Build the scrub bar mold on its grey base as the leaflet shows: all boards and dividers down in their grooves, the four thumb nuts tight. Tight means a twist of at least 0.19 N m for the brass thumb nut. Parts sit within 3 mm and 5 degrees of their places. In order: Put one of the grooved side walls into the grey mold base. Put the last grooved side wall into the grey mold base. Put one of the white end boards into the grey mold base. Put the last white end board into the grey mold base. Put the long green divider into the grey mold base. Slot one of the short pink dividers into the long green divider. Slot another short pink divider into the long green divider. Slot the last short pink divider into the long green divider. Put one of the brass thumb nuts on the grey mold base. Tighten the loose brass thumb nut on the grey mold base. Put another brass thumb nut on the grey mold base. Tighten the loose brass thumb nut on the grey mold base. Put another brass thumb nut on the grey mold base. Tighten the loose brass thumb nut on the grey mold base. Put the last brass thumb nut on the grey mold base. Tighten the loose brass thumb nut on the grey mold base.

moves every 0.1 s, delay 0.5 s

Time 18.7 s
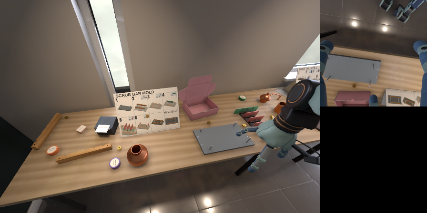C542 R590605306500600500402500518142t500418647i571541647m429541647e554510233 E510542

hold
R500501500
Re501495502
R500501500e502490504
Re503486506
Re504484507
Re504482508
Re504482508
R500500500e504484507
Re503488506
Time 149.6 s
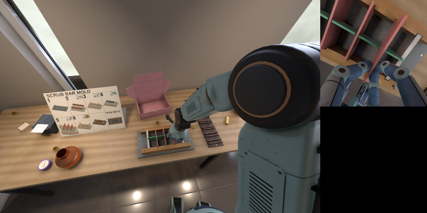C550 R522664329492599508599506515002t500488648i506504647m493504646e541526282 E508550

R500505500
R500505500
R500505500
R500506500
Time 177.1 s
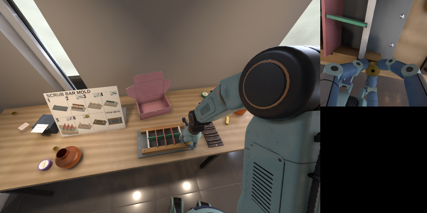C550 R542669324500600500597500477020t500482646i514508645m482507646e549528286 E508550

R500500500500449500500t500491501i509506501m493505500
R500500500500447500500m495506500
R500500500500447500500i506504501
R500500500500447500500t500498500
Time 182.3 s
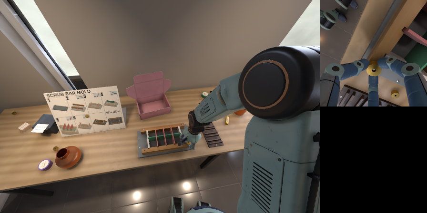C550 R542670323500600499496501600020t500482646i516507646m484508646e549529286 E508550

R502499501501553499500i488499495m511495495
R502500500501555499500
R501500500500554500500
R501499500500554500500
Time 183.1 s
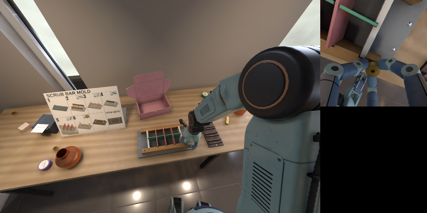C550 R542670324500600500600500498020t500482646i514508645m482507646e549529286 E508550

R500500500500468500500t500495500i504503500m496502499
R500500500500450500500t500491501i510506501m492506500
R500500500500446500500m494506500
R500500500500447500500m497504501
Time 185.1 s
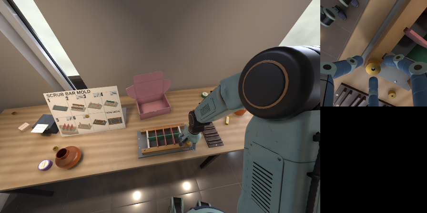C550 R542670324500600500469500595043t500471647i526515647m474514647e549529286 E508550

R500500500500447500500
R500500500500446500500
R500500500500446500500
R500500500500446500500
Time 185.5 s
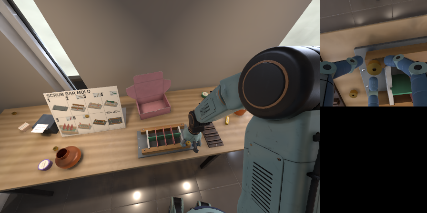C550 R542670324500600500409500542043t500471647i526515647m474514647e549529286 E508550

R500500500500446500500t500506500i495497500m506498500
R500500500500447500500t500512500i490494500m511494500
R500500500500450500500t500512500i489494500m511494500
R500500500500469500500t500508500
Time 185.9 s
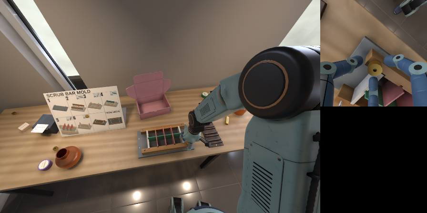C550 R542670324500600500408500462043t500471647i526515647m474514647e549529286 E508550

R500500500500489500500t500502498i496498497m505498497
Rt500505497i492495495m511496494
Rt500507496i490494494m513495493
R501500500500504500500t500508496i489493494m514494493
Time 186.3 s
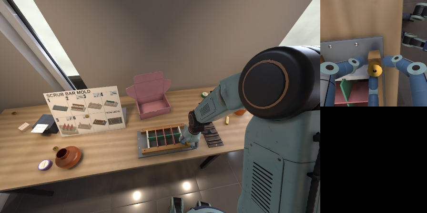C550 R542670324500600500465500406032t500476647i522512647m479512647e549529286 E508550

R501499500500523500500t500509496i487492493m516494492
R501499500500543500500t500509495m517493491
R500499500500552500500t500511495i484492491m518491490
R500499500500552500500t500512494i481491489m519489488
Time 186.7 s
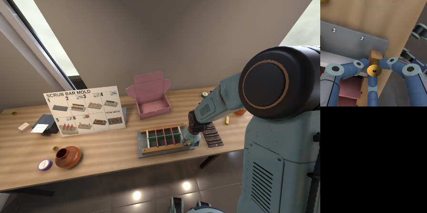C550 R542670324500600500493500400021t500483646i516509646m482508647e548529286 E508550

R500499500500552500500t500513493i480492488m519488487
R500499500500553500500m519488488
R500499501500553500500i479493488
R500499501500552500500
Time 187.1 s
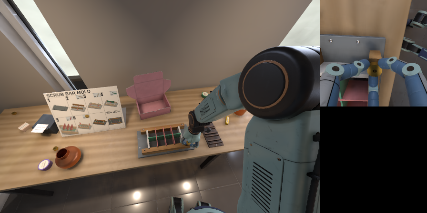C550 R542670324500600500460500409019t500484645i516508646m484509646e549529286 E508550

R500499501500553500500
R499499501500554500500
R499499502500553500500m518488489
R500499502500553499500
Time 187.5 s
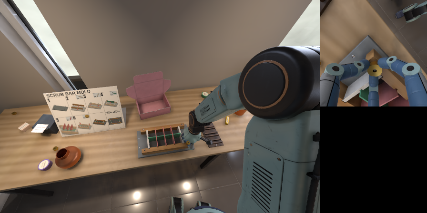C550 R542670324500600500406500466019t500484645i517507645m485509646e549529286 E508550

R500499502500552499500
R500499502501554500500i478494488m517489489
R500498502501554500500
R500498502501549500500
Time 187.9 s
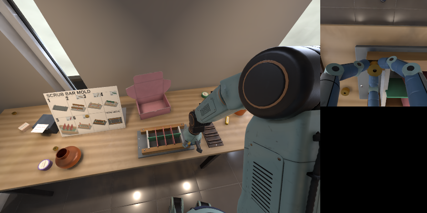C550 R542670323500600500410500543019t500483645i517507645m485508646e549529286 E508550

R500499503501530500500
R501499503500511500500
hold
R501498502i480493490m518492490
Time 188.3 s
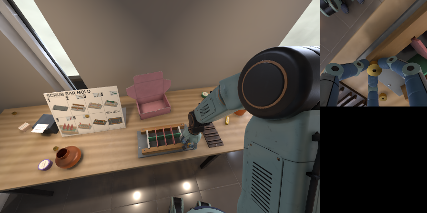C550 R542670323500600500469500595019t500483645i517507645m485507645e549529286 E508550

R501498502501501500500
R501499502501508500500
R501498502501515500500
R501498502500518500500
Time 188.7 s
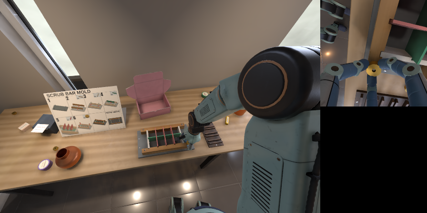C550 R542670323500600500516500599019t500483645i516508645m484505645e549529286 E508550

R501499502500519500500i480492489m519493490
R501499502501519500500
R501498502501519500500
R501498502500520500500
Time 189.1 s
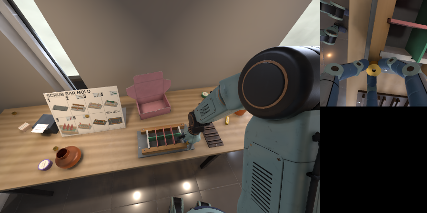C550 R542670323500600500522500598019t500483645i516508645m484505645e549529286 E508550

R501499503500520500500
R501499502500519500500
R501499502500519500500
R501499502501519500500t500515492i479496489m518489489
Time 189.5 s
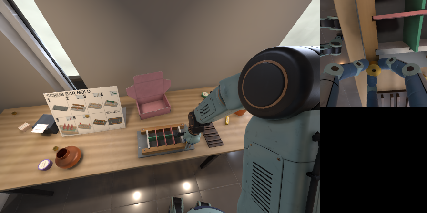C550 R542670323500600500549500587019t500482645i516508645m484506646e549529286 E508550

R501498502501519499500
R501498502500519499500i479499490m517487489
R501499502500520500500
R502499502501520500500
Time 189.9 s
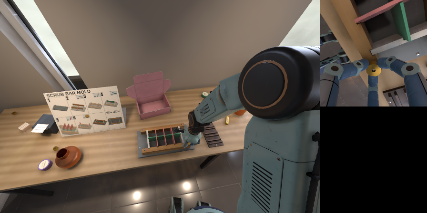C550 R542670323500600500572500569019t500482645i516506645m485508646e549529286 E508550

R502498502501520500500
R501498501500519500500i478500490m516486489
R501499502500519500500
R501499502500520500500t501515493i478501490m516484489
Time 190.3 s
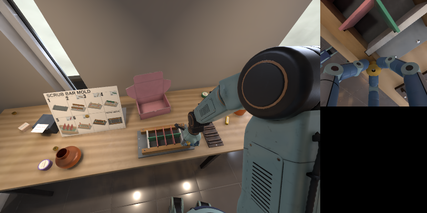C550 R542670323500600500589500546018t500483645i516505645m485509646e548529286 E508550

R501498501500519500500
R502499501501514500500t501515493i478504490m516482488
R502499501501509500500t501514493m516480487
R501499500500507500500t501515492i478505490m515480487
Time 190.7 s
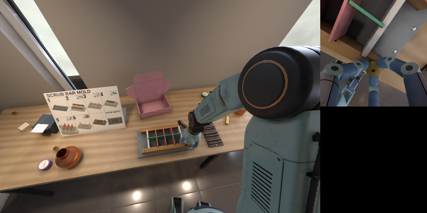C550 R542670323500600500598500517018t500483645i516504645m485509646e549529286 E508550

R501499501500507500500
R501499501500507500500t501514492i477506490m515479487
R501499500500507500500
R502499500500507500500t501514493i477506490m514478487
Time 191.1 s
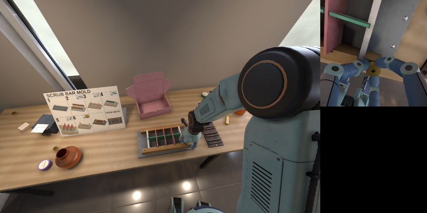C550 R542670324500600500600500492018t500483645i516503645m485511646e549529286 E508550

R500500500500499500500
R500500500t501514493m514477486
hold
hold
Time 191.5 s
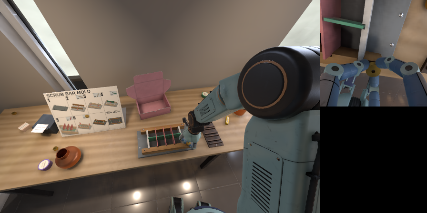C550 R542670324500600500598500482018t500483645i515504645m484510646e549529286 E508550

hold
Rt501511494i482503492m514482489
Rt500504498i494500498m505493497
Rt500499500i501501500m499500500
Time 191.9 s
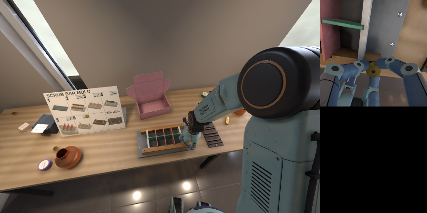C550 R542670324500600499598500481018t500483645i515505645m483510646e548529286 E508550

Rt500497500i502502500m497501500
Rt500496500i503504500m495502500
Rt500490501i508509501m491504500
Ri509509501m493504500
Ri506506501m496502500
Rt500497501
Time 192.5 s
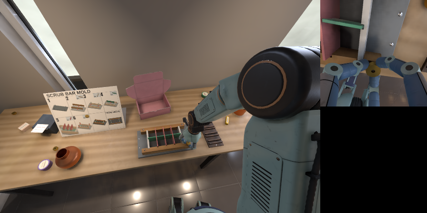C550 R542670324500600499598500480022t500482645i517504645m483511647e548529286 E508550

Rt500497501
hold
hold
R500489500
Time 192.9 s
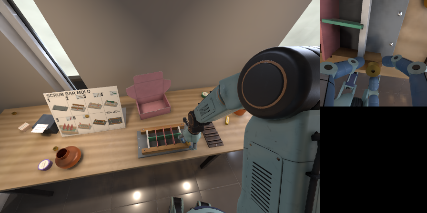C550 R542670324500600500598500480040t500473646i524513646m475515647e548529286 E508550

R501478501500497500500t500495500i503502500m497502500
R504475508500484500500t500497500
R509476519500469500500t500499500m498501500
R515485533500459500500
R520496543500456500500
R523501548500456500500
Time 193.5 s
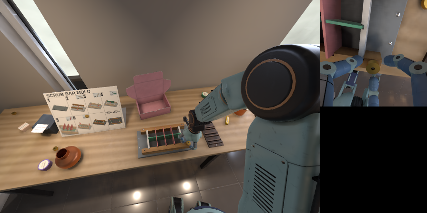C550 R542667324500600500598500480043t500469647i526514646m474515647e549527284 E508550

R523502547500457500500
R521507543500454500500
R517514536500453500500
R510525523501452500500
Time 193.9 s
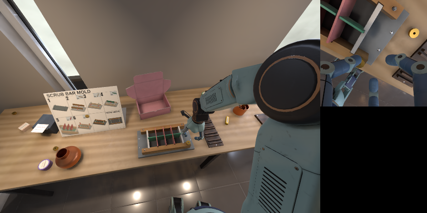C550 R547659335500600500596500529049t500467647i528516646m472516647e551525281 E508550

R505534511501454500500
R501533503501471500500
R500527500501488500500
R500515500501497500500
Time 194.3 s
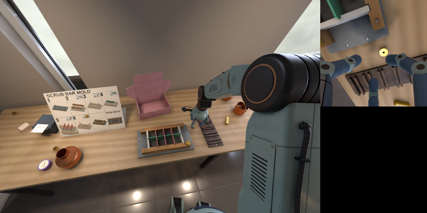C550 R556661354500600499556501583049t500468647i528516646m472516647e555534292 E508550

hold
hold
hold
R500501500
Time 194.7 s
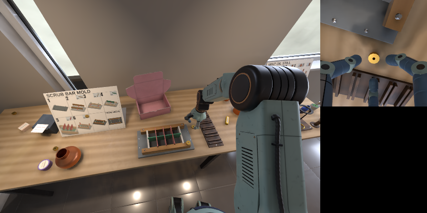C550 R559674359500600499506501600049t500468647i528516646m472516647e557545301 E508550

R500503500
R501505500
R501506500
R501506500
R501505501
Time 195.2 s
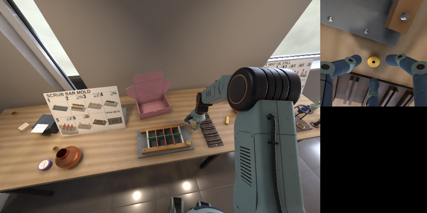C550 R559677359500600500504500600049t500468647i528516646m472516647e557547303 E508550

R501505501
R500505500
R500505500
R500506500
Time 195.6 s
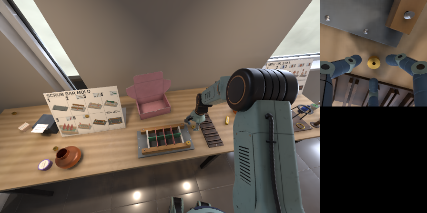C550 R559679358500600500504500600049t500468647i528516646m472516647e557548303 E508550

R500506499
R500505499
R500505500
R500505501
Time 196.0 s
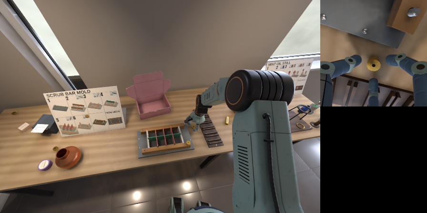C550 R559681359500600500504500600049t500468647i528516646m472516647e557550304 E508550

R500505500
R500500500
hold
hold
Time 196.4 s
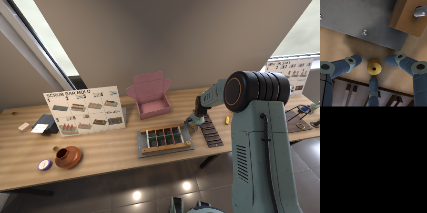C550 R559684359500600500504500600049t500468647i528516646m472516647e557551305 E508550

hold
hold
hold
Rt500511500i491496501m509495501
